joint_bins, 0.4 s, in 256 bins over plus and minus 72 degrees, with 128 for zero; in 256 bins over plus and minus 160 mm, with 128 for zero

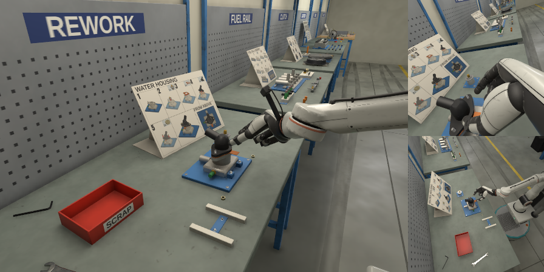R joints 3 -15 124 -77 44 136, 622 -148 1029, 79 1 -62, 1 -100 0, 38, tips 22 25 177, 22 108 178, 9 62 106, -14 57 94, -30 55 85. Torso joints 327. Base. Camera 349 588 1396, 44 -79 -43, -88 -48 0

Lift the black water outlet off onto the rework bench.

126 140 122 122 129 137 71 128 128 128 128 128 128 128 128 128 128 128 128 128 128 128 128 128 128 128
